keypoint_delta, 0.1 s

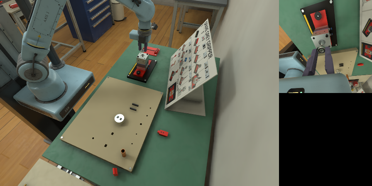R 19 476 701, 0 100 0, 92 0 -40, 21. Base. Camera 602, -1 77 64, 100 2 0

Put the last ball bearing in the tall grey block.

R500502499519501492481501509 B500500500
